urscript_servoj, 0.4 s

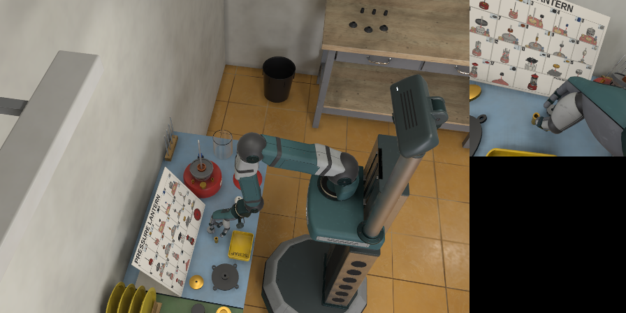R joints -11 61 128 -52 38, 490 115 62, 13 40 -91, 95 -32 -1, 13, tips 15 27 124, 15 67 126, 6 43 75. Torso joints 785. Base. Camera 280 920 1763, 10 -57 -81, -99 -16 0
servoj([-0.1881, 1.0611, 2.2359, -0.9101, 0.6566])
rq_move(220)
set_thumb([0.015, 0.027, 0.124])
set_index([0.015, 0.067, 0.126])
set_middle([0.006, 0.043, 0.075])
set_torso([0.785])
set_base([0.000, 0.000, 0.0000])

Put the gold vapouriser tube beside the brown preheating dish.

servoj([-0.1936, 1.0818, 2.2201, -0.9164, 0.6612])
rq_move(221)
set_middle([0.005, 0.043, 0.074])
set_base([0.000, 0.000, -0.0001])
